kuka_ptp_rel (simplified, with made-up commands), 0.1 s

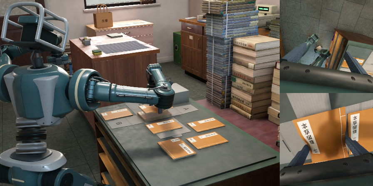R joints 62 68 -58 102 -98 98 77, 437 -377 65, -1 1 -100, -72 -69 0, 103. L joints 108 44 -82 115 111 -102 -63, 370 154 225, 0 0 -100, 67 -74 0, 110. Torso joints 251. Base. Camera -1055 -912 726, 87 36 -34, 37 -93 -5

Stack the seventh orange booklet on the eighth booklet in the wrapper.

R: PTP_REL {A1 0.01, A2 -0.86, A3 -0.24, A4 -0.47, A5 -0.45, A6 -0.08, A7 0.29}
R: GRIP(102.0)
L: PTP_REL {A1 -0.03, A2 0.03, A3 -0.01, A4 -0.03, A5 -0.02, A6 0.01, A7 -0.06}
